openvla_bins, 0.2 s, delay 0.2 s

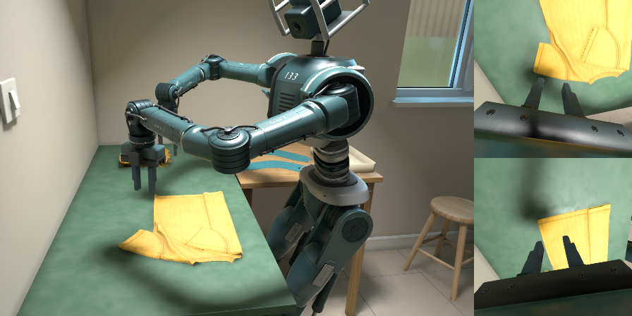R -239 -20 1379, -3 94 33, 98 -3 18, 37. L -252 78 1083, -3 94 34, 94 14 -31, 35. Base. Camera 616, 3 -94 -33

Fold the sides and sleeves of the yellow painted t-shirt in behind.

123 127 127 128 128 128 85 123 127 129 127 130 130 80 128 128 128
